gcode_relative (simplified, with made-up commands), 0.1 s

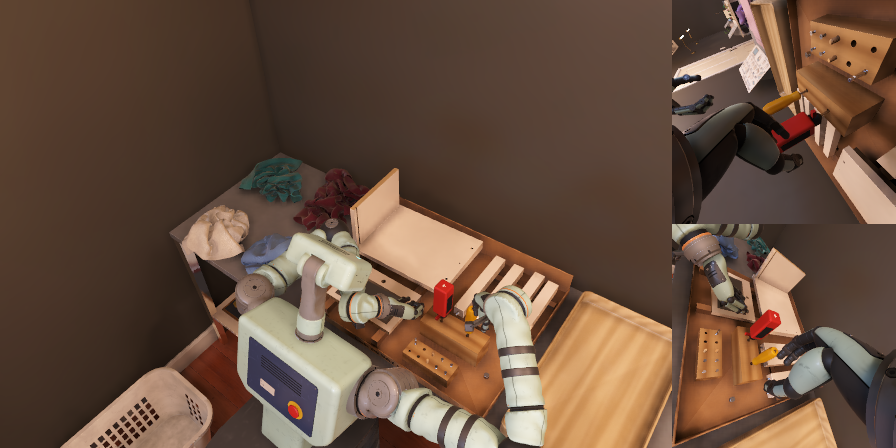R 397 -298 300, 0 0 -100, 71 71 0, 34, tips 12 16 105, 18 63 105, 3 63 105. L 420 -92 186, 88 15 -46, -15 99 3, 17, tips 13 -19 104, 13 -60 106, 6 -37 63. Base. Camera -337 -603 1373, 50 52 -69, 65 -75 -9

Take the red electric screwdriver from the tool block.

T2 G91 G1 X-4.5 Y-15.0 Z0.6 A0.1 B-3.2 C-2.3 S16.8
